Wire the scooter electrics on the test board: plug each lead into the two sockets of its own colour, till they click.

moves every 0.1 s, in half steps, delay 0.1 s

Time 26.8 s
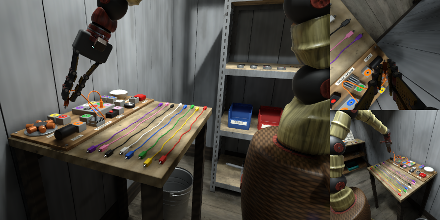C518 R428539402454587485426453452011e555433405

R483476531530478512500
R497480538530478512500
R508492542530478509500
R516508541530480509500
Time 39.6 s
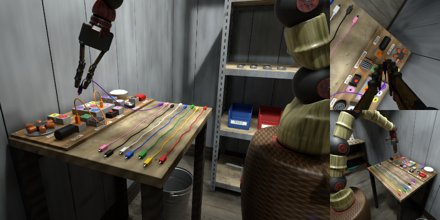C518 R429535425463593496411463474011e552433410

R467490571535484506500
R467494571535484506500
R468496573535484503500
R467498574536484505500
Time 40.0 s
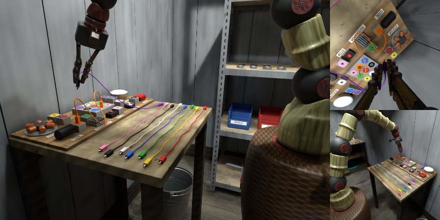C518 R422534440460590514416470455011e548436412

R467508571535486506500
R474530561535486506500
R481554548536484505500
R491576530536484505500
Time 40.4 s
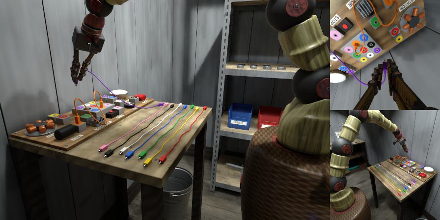C518 R415536454455584531422480441011e543439413

R497582515534484504500
R502574503528486503500
R504560499522490503500
R506540501511494501500
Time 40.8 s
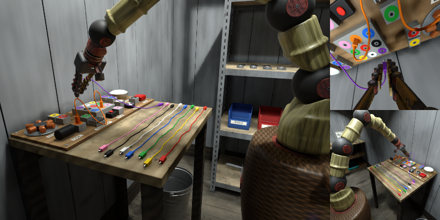C518 R413553459448572545430495428011e537446412

R506524501
R504508502
hold
hold
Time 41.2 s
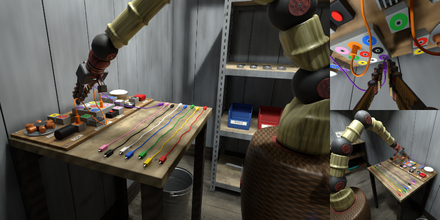C518 R413558459447571547432497427011e535448412

hold
R504504502
R505510504
R505512504
R502510503
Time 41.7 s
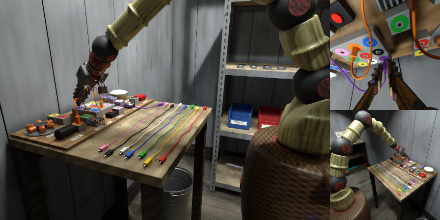C518 R413559459447571547432497427011e535448412

R503512500
R503518500
R503526500
R503530500
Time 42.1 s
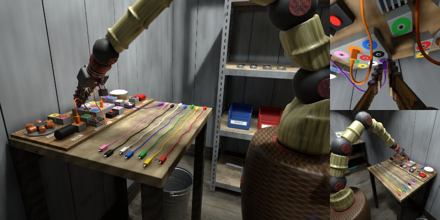C518 R413561459447570547432497427011e534450413

R503536500
R503536500
R504536502
hold
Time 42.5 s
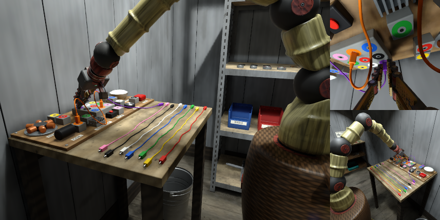C518 R413562459446569548431497427011e533451412

hold
R502540503
R502544503
R502546503
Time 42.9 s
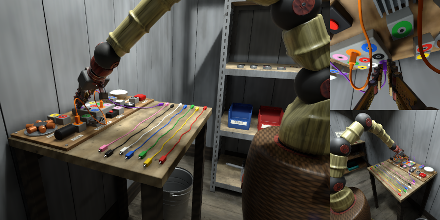C518 R413562459445568548431496427011e533452412

hold
hold
R502550503
R502554503
hold
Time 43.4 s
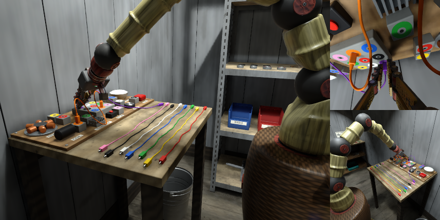C518 R413562459445568549431496427011e533452412

hold
R502524503
R502502503
R502496503
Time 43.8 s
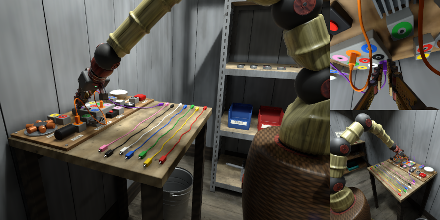C518 R413562459446569548431497427011e533451413

hold
R503496500
hold
R503496500501500502511
